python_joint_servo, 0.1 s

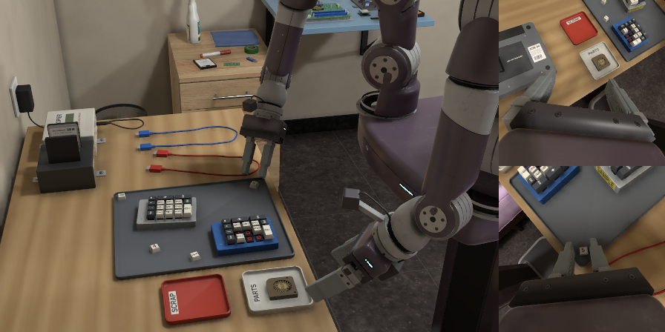R joints 43 2 71 94 70 40 20, 338 -264 46, 38 47 -79, 78 -63 0, 31. L joints 35 9 31 129 90 42 13, 367 219 138, 49 -47 -73, -72 -70 -3, 94. Torso joints 663. Base. Camera 716 924 791, -25 -82 -51, -95 30 0
right.servo_j([0.756, 0.035, 1.233, 1.643, 1.218, 0.704, 0.352])
right.gripper.move(0.031)
left.servo_j([0.602, 0.160, 0.545, 2.253, 1.576, 0.730, 0.221])
left.gripper.move(0.094)
torso.move(0.663)
base.move(0.000, 0.000, 0.000)

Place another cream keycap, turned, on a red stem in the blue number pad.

right.servo_j([0.751, 0.031, 1.241, 1.643, 1.230, 0.695, 0.347])
